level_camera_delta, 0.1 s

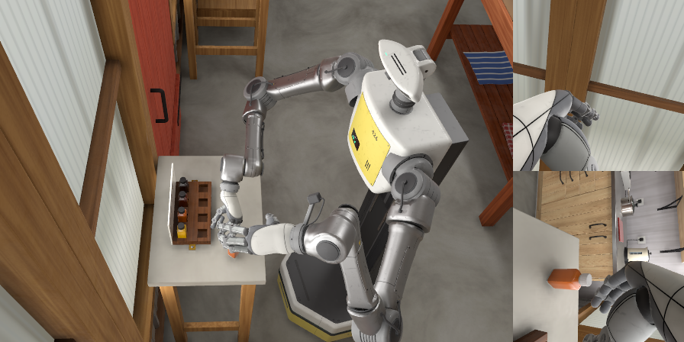R -49 1528 792, -56 72 -41, 60 1 -80, 37, tips 14 24 134, 25 77 135, 7 78 135, -11 44 71. L 30 1030 559, -38 66 65, 90 9 42, 104, tips 9 10 133, 25 -112 135, 7 -113 135, -11 -113 131. Camera 1640, 4 82 56, 100 -5 0

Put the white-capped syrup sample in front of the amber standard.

R526500490501481497500t500500500i500501500r500500500 L500500500500500500500
